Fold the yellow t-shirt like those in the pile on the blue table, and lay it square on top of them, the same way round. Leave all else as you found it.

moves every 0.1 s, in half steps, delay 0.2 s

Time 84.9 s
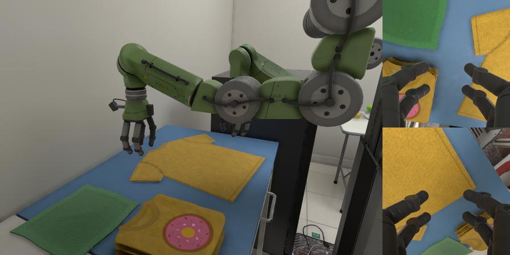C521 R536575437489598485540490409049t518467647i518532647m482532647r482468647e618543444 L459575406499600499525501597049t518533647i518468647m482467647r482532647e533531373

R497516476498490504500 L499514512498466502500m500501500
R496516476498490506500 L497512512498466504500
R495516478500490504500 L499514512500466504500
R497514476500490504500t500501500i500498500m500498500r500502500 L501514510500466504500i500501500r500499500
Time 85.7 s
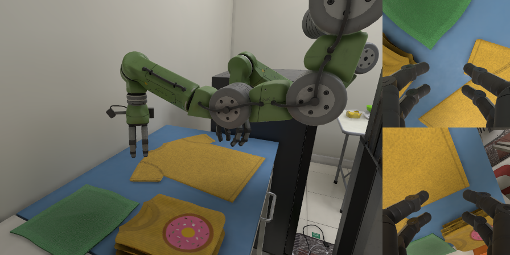C521 R532580428487597481554492416047t518468647i518531647m482531647r482469647e617548445 L456581412497600495475504597048t518532647i518468647m482468647r482532647e530535377

R496514476498490504500 L499512512498466504500
R496514476498490504500 L501512510498466502500
R497516478500490504500 L499512510500466502500
R497516478500488504500i500499500m500499500r500501500 L499514512500466504500
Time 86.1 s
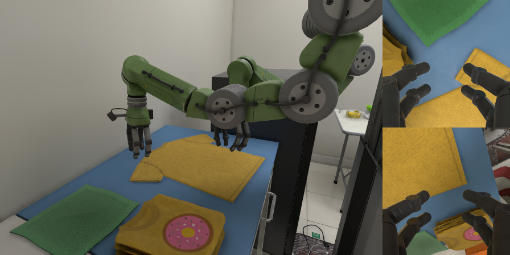C521 R530583423485597479561493421046t518469647i518531647m482531647r482469647e616550445 L455583415496600493452504588046t518531647i518469647m482469647r482531647e528536380

R495514478500488504500 L499512512498468504500
R497514476498490504500 L499512510498468504500
R496514476498490506500 L499512510498466502500
R496516476500490504500t500502500i500498500m500498500r500502500 L501512510500466502500t500499500i500501500m500501500r500499500
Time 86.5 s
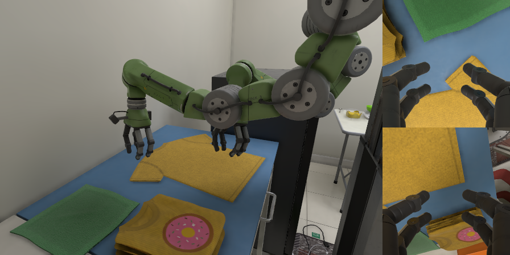C521 R529585419484596478567494426045t518469647i518531647m482531647r482469647e614552444 L453586418496600491432504574046t518531647i518469647m482469647r482531647e526537382

R495516478500490504500t500501500i500499500m500499500r500501500 L501510510500466504500
R495514478500490504500 L499512510498468504500
R497514476498488504500 L499512510498468502500
R497514476498488506500 L499512510498466502500i500501500m500501500r500499500
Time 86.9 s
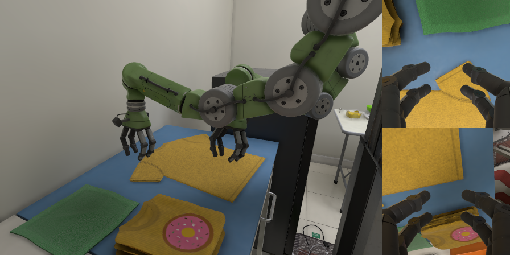C521 R527588414483596476573495432043t518470647i518530647m482530647r482470647e613553444 L452589421496599490416503554045t518530647i518469647m482470647r482531647e524537385

R497514476500490506500 L501512510500466504500
R495514478500490504500 L501510510500466504500
R495514478500490504500 L501510508498468504500
R495516478498490504500t500501500i500499500m500499500r500501500 L501510508498468502500t500498500i500502500m500502500r500498500
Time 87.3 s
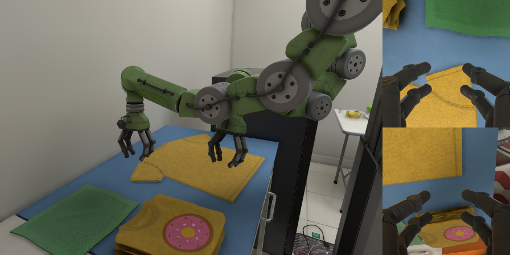C521 R525591410482595474578498437043t518470647i518530647m482530647r482470647e612554444 L450591425497599488405501532044t518530647i518470647m482470647r482530647e521536388

R495516478500488504500 L503510508498466502500t500499500i500501500m500501500r500499500
R497514478500490504500 L504508506498468504500
R499508484500494504500 L506504500500480504500
L508500497
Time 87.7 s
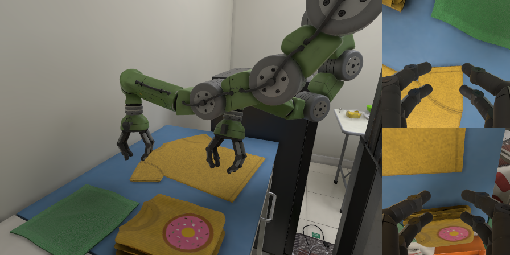C521 R524593405482594472583499444042t518471647i518529647m482529647r482471647e610555443 L449594428499599486400500508041t518529647i518471647m482471647r482529647e519534391

L510498493500500500500
hold
hold
hold
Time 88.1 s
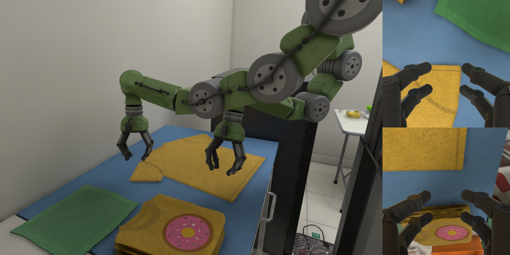C521 R523594404481594471584500445042t518471647i518529647m482529647r482471647e610556443 L449595428499599486400500502041t518529647i518471647m482471647r482529647e518534392

hold
R504504498
R506506496 L511498491
hold
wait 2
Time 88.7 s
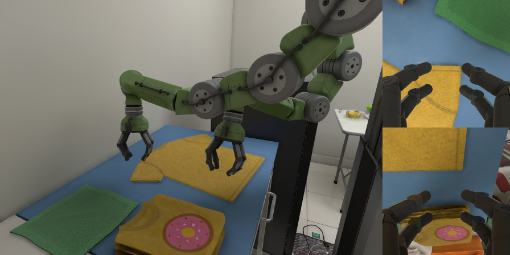C521 R524594404481594471584500445042t518471647i518529647m482529647r482471647e610556443 L449595428499599486400500502041t518529647i518471647m482471647r482529647e518534392

R504504498 L508500493
R504516498e474508494 L508512493e471480516
R504534498e474524494 L510528493e471496516
R504550498e474538494 L510544493e471508516
R502552498e472544494 L510548493e471510516
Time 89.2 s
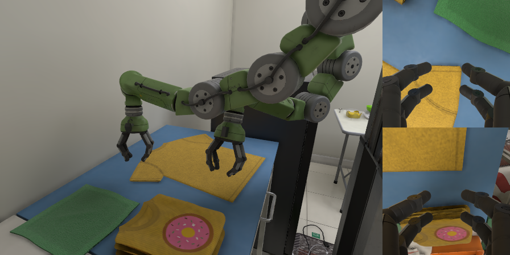C521 R524595404481594471584500445042t518471647i518529647m482529647r482471647e611556443 L449596428499599486400499502041t518529647i518471647m482471647r482529647e518535392

R504546498e472542492 L508542493e471510516
R502544496e472542492 L508538493e471510516
R504544496e472542492 L510538493e471510514
R504534498e470538492 L510530493e473508514
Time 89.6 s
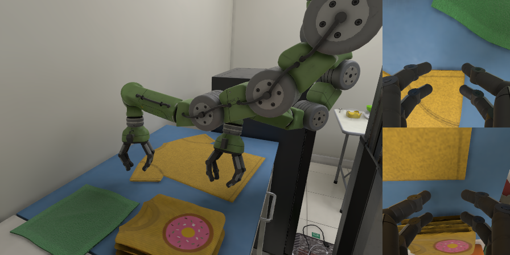C521 R524606404481594471584500445042t518471647i518529647m482529647r482471647e611567443 L449607428499599486400500502041t518529647i518471647m482471647r482529647e518545392

R504518498e470526492 L510514493e473496514
Le471482514
hold
hold
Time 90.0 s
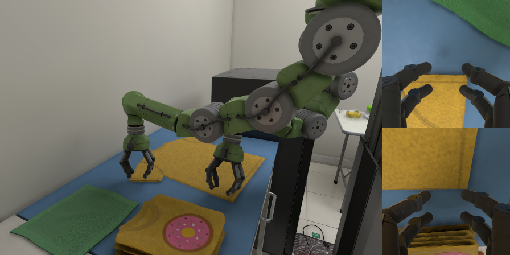C521 R524612404482594471584500445042t518471647i518529647m482529647r482471647e611572443 L449612428499599486400500502041t518529647i518471647m482471647r482529647e518551392

L508498493
hold
R502510498 L510504493
R500516500 L510512493
R500520500 L512516493
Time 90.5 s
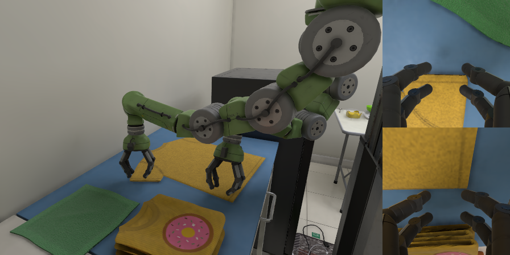C521 R524612404481594471584500445042t518471647i518529647m482529647r482471647e610573443 L449612428499599486400500502041t518529647i518471647m482471647r482529647e518551392

R500520500 L512514495
R500520498 L512514495
R500518498 L512514493
L510508493
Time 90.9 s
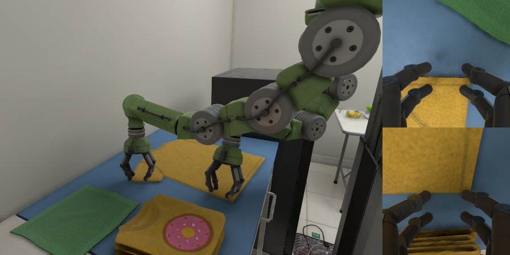C521 R523615404482594471584500445042t518471647i518529647m482529647r482471647e610574443 L449615428499599486400500502041t518529647i518471647m482471647r482529647e518552392

R504506498500498500500
hold
R504504498500500500500
hold
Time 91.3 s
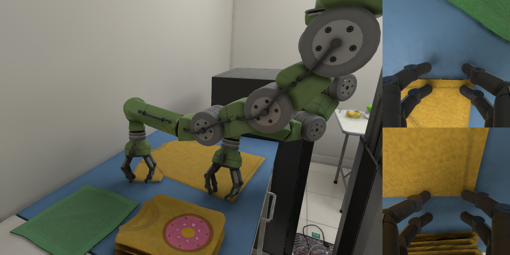C521 R523617404482594471584500446042t518471647i518529647m482529647r482471647e610574443 L449618428499599486400500502041t518529647i518471647m482471647r482529647e518553392

hold
R502504498 L508498493
R502506496 L508500493
R502508496
R502510494 L511500491
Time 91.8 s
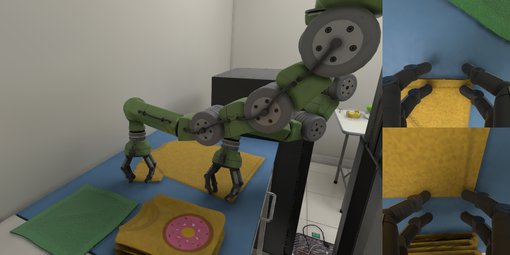C521 R523617404482594471584500446042t518471647i518529647m482529647r482471647e610574443 L449618428499599486400500502041t518529647i518471647m482471647r482529647e518553392

R502510496 L511500491
R502512496
L508500493
hold
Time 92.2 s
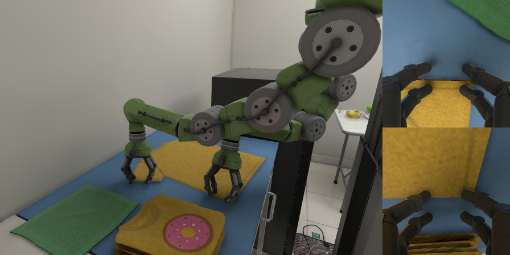C521 R522618404482594471584500446041t518471647i518529646m482529647r482471647e610574443 L450619428499599486400500502041t518529647i518471647m482471647r482529647e518553391

Rt500499500 L508500493
R504510498 L508502493
Ri500501501
L511502491r500501500
hold
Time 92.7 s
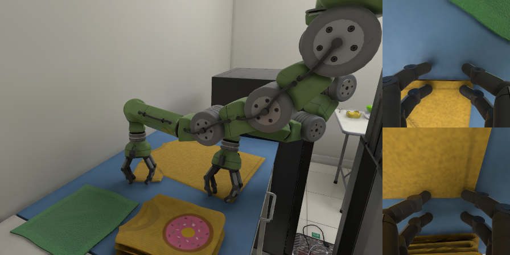C521 R522618403482594471584500446041t518471646i518528646m482529647r482471647e610574443 L449619428499599486400499502041t518529647i518471647m482471647r482528646e518553392

Lm500499500
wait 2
Ri500502501
Lr500501501
hold
L511504491
Rt500499501 Lm500499501
hold
Rt500501500i500498500m500497499r500503499 Lt500498499i500502499m500501500r500499500
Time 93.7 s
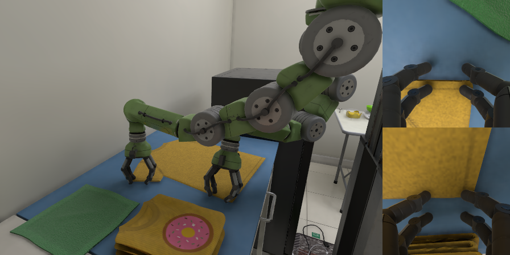C521 R522618403482594471584500446041t518471646i518528646m482529647r482471647e610574443 L449619428499599486400499502041t518529647i518471647m482471646r482529647e518553391

R502510498t500508498i500488498m500487497r500513497 Lt500494499i500508499m500507499r500493499
R500510500t500516495i500477493m500476493r500524493 Lt500496500i500504500m500504500r500496500
Rt500524491i500467486m500467486r500532486 Lt500493499i500510498m500510498r500489498
R500506500t500521492i500472487m500473487r500527487 L510502493t500500501i500500501m500500501r500500501
R498504500t500511497i500488496m500488496r500512496 Lt500497500i500504500m500504500r500497500
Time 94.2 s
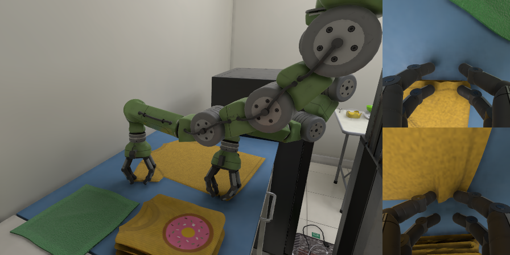C521 R522619404482594471584500446013t518483643i518513642m482512642r482488642e610574443 L449619428499599486400499502032t518524646i518476646m482475646r482524646e518553391

R498506500t500507499i500492498m500492498r500509498 Lt500491497i500512496m500512497r500489497
R498510500t500501501i500500502m500500502r500500502 L511502491t500498500i500501500m500501501r500500501
R500512498t500495503i500508505m500508504r500492504 Lt500495499i500507499m500507499r500493499
R500512500t500492504i500512506m500512505r500488505 Lt500502501i500496502m500497502r500503502
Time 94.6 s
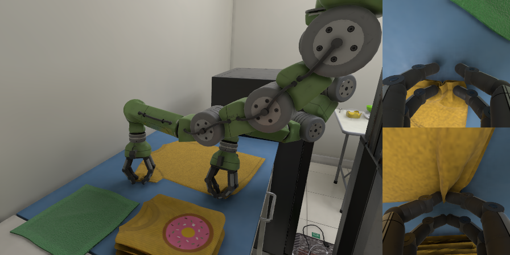C521 R521619404481594471584500446001t518490642i518506641m482506641r482494641e609574443 L450620428499599486400500502015t518517645i518485644m482483644r482516644e518553391

R500512500t500494503i500506504m500504503r500496503 Li500499501m500499501r500502501
R500512502t500499501i500499501m500495499r500505499 Lt500494498i500509497m500509497r500491497
Rt500505499i500491497m500485494r500515494 Lt500498501i500502501m500501502r500499502
R500512502t501511496i500481492m500478489r500522489 Lt500498501m500501502r500500502
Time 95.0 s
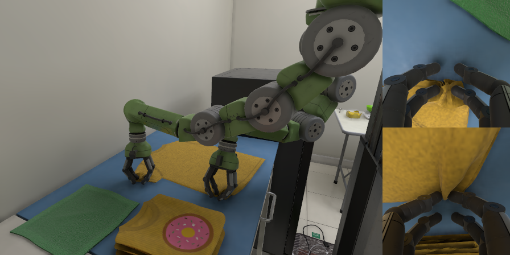C521 R520619404481594471584500446006t518488644i518510644m482514646r482486646e608574443 L450619428499599486400499502018t518518646i518484646m482484645r482515645e518553391

Rt501518491i500474485m500473484r500527484 Lt500499502i500499502m500500502r500501503
R502510502t501517492m500475486r500525486 Lt500498500i500503500m500502500r500499500
R500512502t500521488i500469480m500470480r500530480 L511504491t500491496i500515494m500513495r500487495
R500512502t500522487i500467478m500468478r500532478 Lt500497500i500502500m500503501r500499501
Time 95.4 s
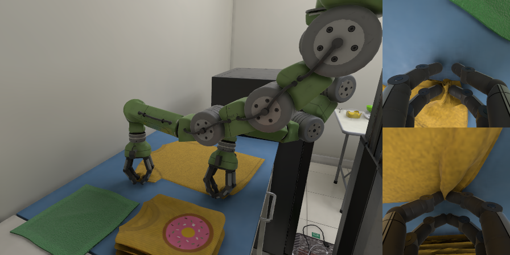C521 R520619404481594471584500446000t518491643i518507643m482505642r482495642e608574442 L449619428499599486400499502011t518514647i518487646m482487646r482512646e518553391

R500510502t500523487 Lt500495499i500506498m500507498r500494498
R500510502i500466478 Lt500503502i500496503m500497502r500504502
R500510502 Lt500498501i500501502m500496501
hold
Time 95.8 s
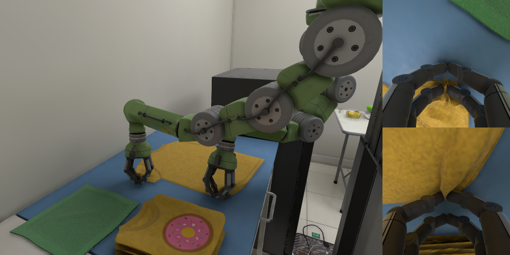C521 R519619405482594471584500446000t518491643i518507643m482505643r482495643e607574442 L450619428499599486400499502000t518509645i518494645m482490645r482508645e518553391

R502512500i500466477 Lt500496500i500504500m500497501
Lt500495500i500505500
R504510500 Lt500495500i500506500
Lt500494500i500506499
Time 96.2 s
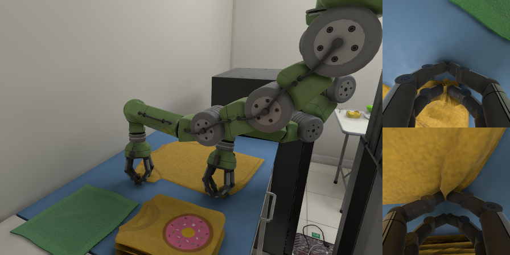C521 R519619405482594471584500446000t518492643i518508643m482505643r482495643e607574442 L449619428499599486400499502000t518507647i518494647m482489646r482509645e518553391

Lt500494497i500509496m500503499r500497499
Lt500482490i500526485m500520491r500480491
Lt500472482i500540471m500534479r500467479
Lt500468478i500545464m500539473r500463473
Lt500469479r500463474
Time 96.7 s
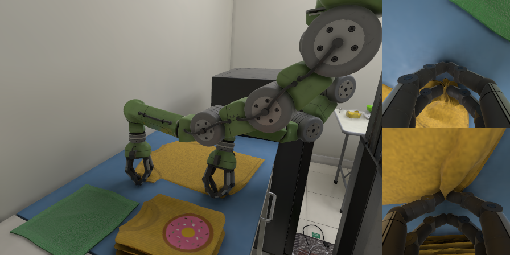C521 R519619405482594471584500446000t518492643i518508643m482505643r482495643e607574442 L449619428499599486400500502000t518505647i518495648m482490645r482507645e518553391

Lm500538474
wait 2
R504504500 L508490493500504500500
R504494500 L510474495500508502500
R506486502498500502500 L510460497500512502500
R506480500 L512456499500512502500
R508480500 L512456501500512504500
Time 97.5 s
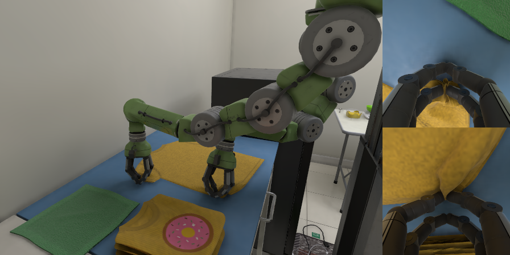C521 R519618406482594471584500446000t518491643i518507643m482505643r482495643e607574442 L449618428499599487400499505000t518504647i518495648m482491645r482507644e519553391

R508482502 L512458503500512504500
R508484504498500500500 L514460505498512502500
R506484504498500502500 L513460509498512502500
R506484504498500502500 L515464511500514504500
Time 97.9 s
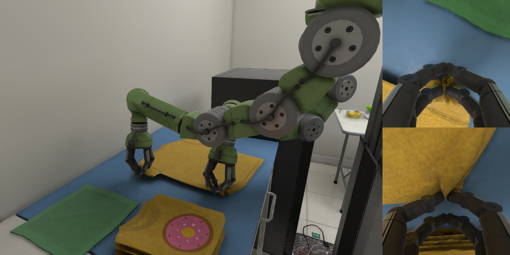C521 R519614406481594470584500446000t518491643i518507643m482505643r482495643e608573443 L450609429495599487401497513000t518504647i518495648m482491645r482507644e521553391

R508486506 L517464513500514504500
R510486507 L519466513500512502500
R510486507498500500500 L519466515500512502500
R510488507498500502500 L519470517500512504500
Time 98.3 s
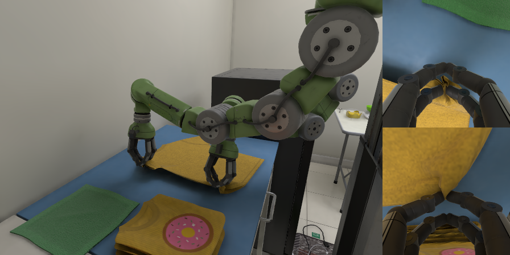C521 R520610408480593469584500446000t518491643i518507643m482505643r482495643e609573443 L452601432492599488403494523000t518504647i518495648m482491645r482507644e523551392

R509490509 L521470519498512504500
R511490509 L523472521498512504500
R511490509498500500500 L523472521500512504500
R511490511 L525476522500512502500
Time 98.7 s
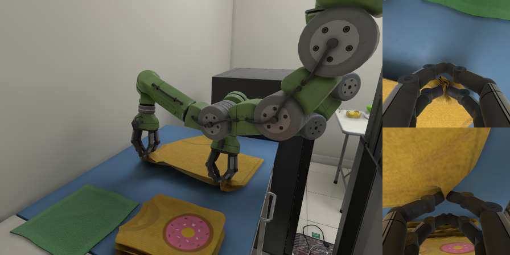C521 R521607410479592468584500446000t518491643i518507643m482505643r482495643e611572444 L455595437488599489405492531000t518504647i518495648m482491645r482507644e524549394

R511492511498500502500 L525478524498514502500
R511492511 L524480526498512504500
R511494511 L526482528500512504500
R511494511 L526484526500512504500
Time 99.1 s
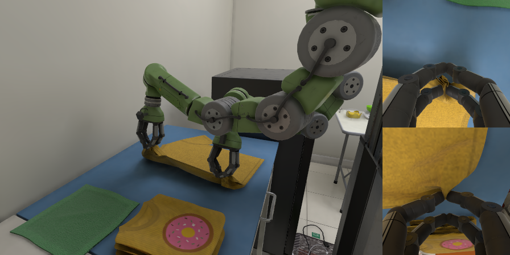C521 R523604412479592466584500446000t518491643i518507643m482505643r482495643e612572444 L458590443485598489408491539000t518504647i518495648m482491645r482507644e527547397

R513496511498500502500 L526486528500514504500
R513498511 L526490528498512504500
R513498513 L526490528498512504500
R511500513 L526494528498512504500
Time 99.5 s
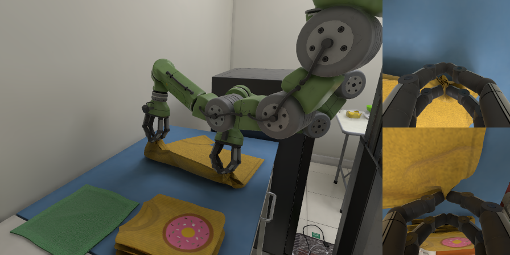C521 R525602415478591465584500446000t518491643i518507643m482505643r482495643e615571444 L462586450481598490413488547000t518504647i518495648m482491645r482507644e529546400

R511502511498500500500 L526496528500512504500
R513502511498500502500 L526498530500512504500
R513502511 L526500528498514504500
R513504513 L528504528498514504500
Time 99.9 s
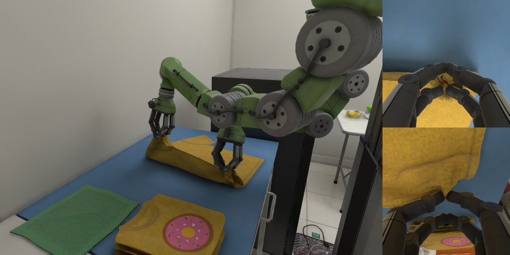C521 R527602418478591464584499446000t518491643i518507643m482505643r482495643e617571445 L466585457478597491417487555000t518504647i518495648m482491645r482507644e532545404

R513504511498500500500 L526506528498512504500
R510504507 L521504519500508502500
hold
L506500494500502500500
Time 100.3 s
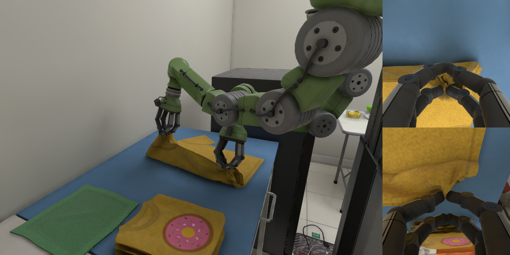C521 R529602421477590463584500446000t518491643i518507643m482505643r482495643e620571445 L471586464475596492423485562000t518504647i518495648m482491645r482507644e535545407

hold
hold
hold
hold
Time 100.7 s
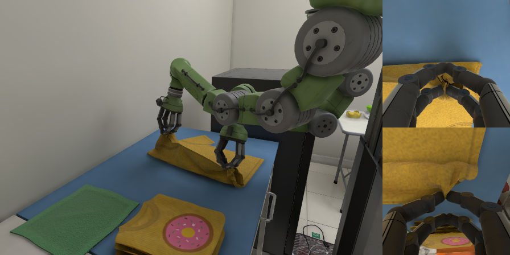C521 R529602422477590463584499446000t518491643i518507643m482505643r482495643e621571445 L472586466475596492424485564000t518504647i518495648m482491645r482507644e535545408

hold
hold
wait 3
R506504500500500502500 L512504505498504502500
R510504505 L517510517498510504500
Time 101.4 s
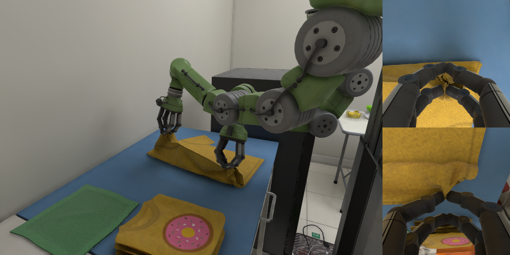C521 R529602422477590463584499446000t518491643i518507643m482505643r482495643e621571445 L472586466475596492424485564000t518504647i518495648m482491645r482507644e535545408

R512506507500500502500 L521514521498512506500
R512504507498502502500 L521514521498512506500
R510506507 L521516519498512504500
R510508507500500502500 L519518517498512504500
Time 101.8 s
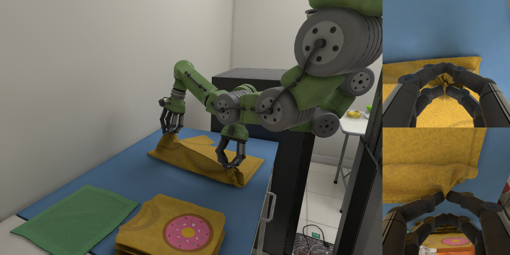C521 R530602423476590463584500446000t518491643i518507643m482505643r482495643e623571444 L474588470472596492429484568000t518504647i518495648m482491645r482507644e537546410

R510510507500500502500 L517520515498512504500
R510512505 L517522515498512504500
R510512505498500502500 L517524513498512504500
R510514505 L517526513498512506500
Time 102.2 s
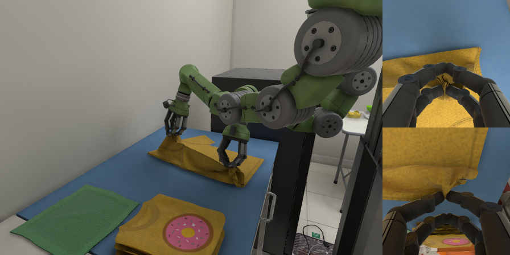C521 R532603426475589462584500445000t518491643i518507643m482505643r482495643e625571444 L477592475469595493435484574000t518504647i518495648m482491645r482507644e539546412

R508516504 L515526511498512506500
R508516504500500500500 L515526509498512504500
R508516504 L513526509498512504500
R508516502498500502500e470522498 L512530507498512504500e485480519
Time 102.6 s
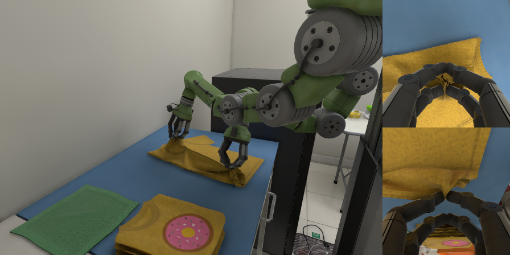C521 R533606427474588461584500445000t518491643i518507643m482505643r482495643e627571443 L479598480465593493442484580000t518504647i518495648m482491645r482507644e541548414

R506518500e468520500 L510530503498514506500e487490517
R504518500 L510532501496514506500
R506518500500500502500 L508530499496514506500
R504518500498500502500 L506530498498512504500
